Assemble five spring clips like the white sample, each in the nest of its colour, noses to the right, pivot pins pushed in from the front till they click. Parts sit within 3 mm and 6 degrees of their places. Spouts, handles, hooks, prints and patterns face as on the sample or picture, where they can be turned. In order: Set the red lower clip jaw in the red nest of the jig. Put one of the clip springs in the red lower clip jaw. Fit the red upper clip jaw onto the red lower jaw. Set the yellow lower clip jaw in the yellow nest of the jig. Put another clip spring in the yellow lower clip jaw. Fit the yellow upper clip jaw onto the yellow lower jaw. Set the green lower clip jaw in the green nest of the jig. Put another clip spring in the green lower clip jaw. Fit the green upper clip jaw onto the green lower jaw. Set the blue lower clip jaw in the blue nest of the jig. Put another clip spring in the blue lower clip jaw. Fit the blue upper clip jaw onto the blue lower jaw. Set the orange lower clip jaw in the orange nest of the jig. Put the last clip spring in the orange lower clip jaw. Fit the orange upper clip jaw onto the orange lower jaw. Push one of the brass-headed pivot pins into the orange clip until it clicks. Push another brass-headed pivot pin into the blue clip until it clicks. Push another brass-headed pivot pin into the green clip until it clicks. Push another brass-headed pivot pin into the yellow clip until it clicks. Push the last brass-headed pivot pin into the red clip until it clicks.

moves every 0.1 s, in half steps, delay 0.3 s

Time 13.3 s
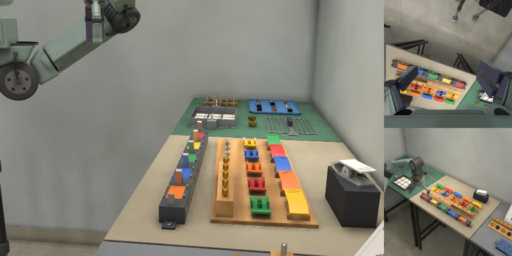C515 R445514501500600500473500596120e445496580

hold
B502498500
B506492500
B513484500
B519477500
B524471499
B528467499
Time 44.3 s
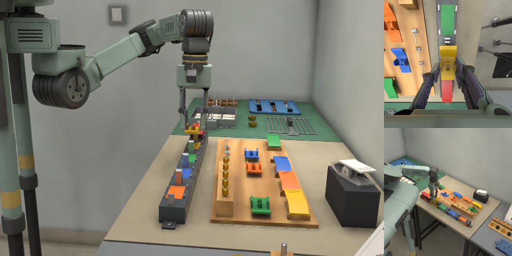C515 R502565513499600499400499509034e463515594

R500520500
R502512500
hold
R500502500
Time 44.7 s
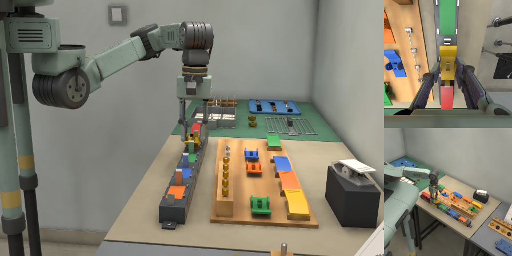C515 R502572513499600499400499509034e464517595

R502502500
R504502499
R504506499
R502508500
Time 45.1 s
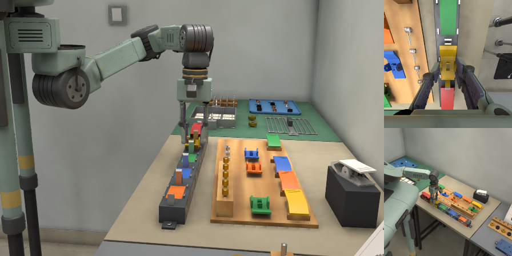C515 R502573513499600499400499509034e464518595

R502508500
hold
hold
R502506500500500500510
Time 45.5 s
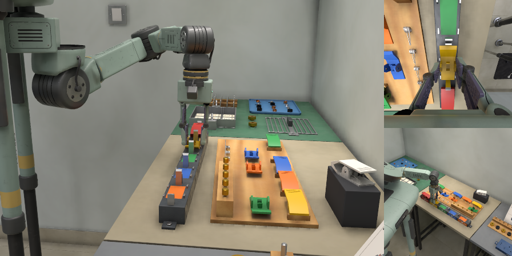C515 R502573513499600499400499509034e464518595

hold
hold
hold
hold
hold
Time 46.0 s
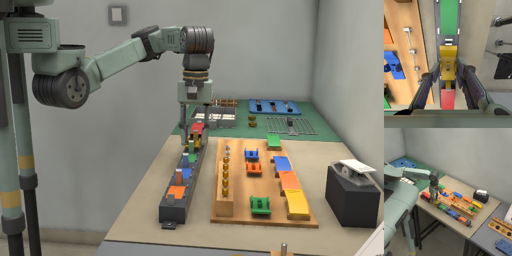C515 R503574513499600499400499509040e464518595

R500486500
R500472502
R505458507498500500500
R514452514492500501470
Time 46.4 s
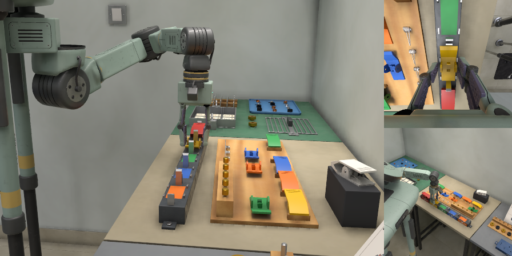C515 R503574513499600499400499509044e465518595

R535466534484498502500
R553488551478498503500
R563508560476498501500
R561522561478498501500
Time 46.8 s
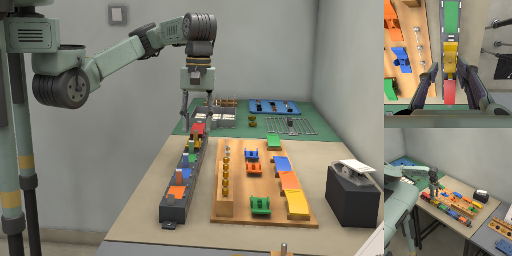C515 R506564516499600493400499509039e461518597

R556532557480496501500
R549536548482498500500
R533534532490498499500
R518528516496498501500
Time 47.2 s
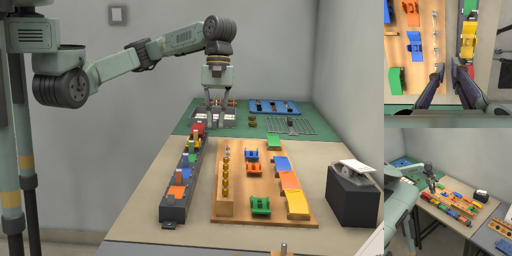C515 R518567528497597477400499508014e457528602

R507514505500500500500
hold
hold
hold
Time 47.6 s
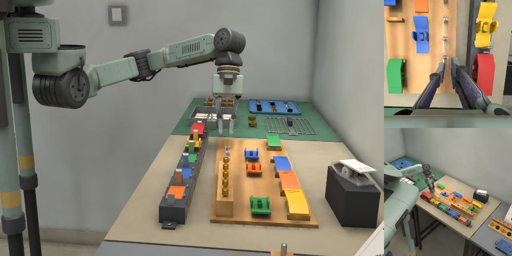C515 R524573534497595470400499506014e455537604

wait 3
R500510500
R500522500
R500528500
R500526498
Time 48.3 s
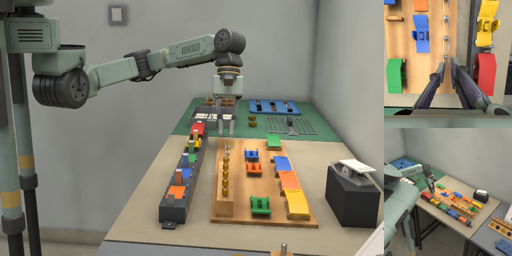C515 R524574534497595470400499507014e456537604

R498516498
hold
hold
R500498502500500500486
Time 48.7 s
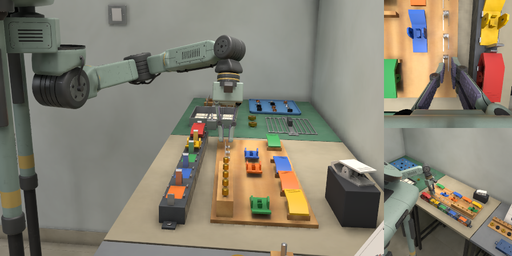C515 R524579534497595470400499507014e455540605

hold
R500500500
hold
hold
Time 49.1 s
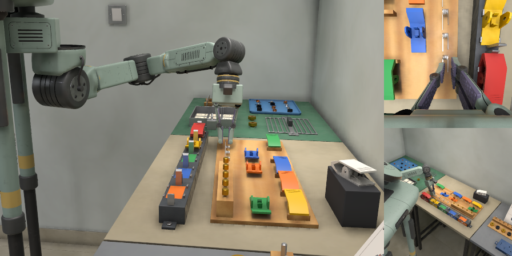C515 R524579534497595470400499507011e455540605

hold
R500486498
R493470495
R474452483
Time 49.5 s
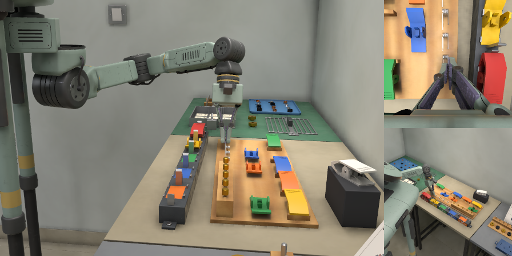C515 R524579534497595470400499507001e455540605

R454442472500502500500
R438440462
R432450457
R429468455498502502500
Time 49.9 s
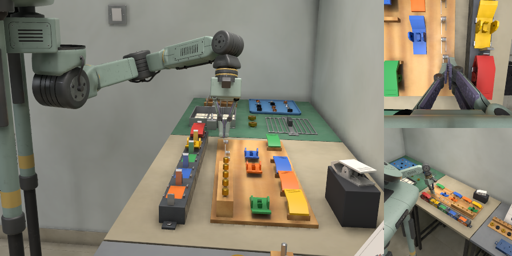C515 R520571531498595470400500507001e454535605

R434484458
R458506473
R480520487
R491516495
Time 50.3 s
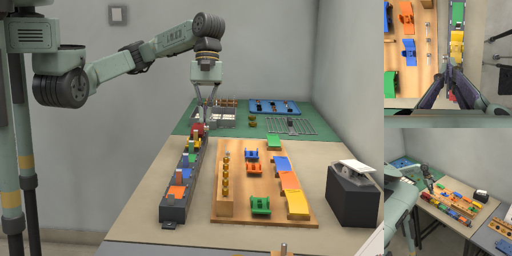C515 R505562522497596471400500508001e450530606

R498506498
hold
hold
hold
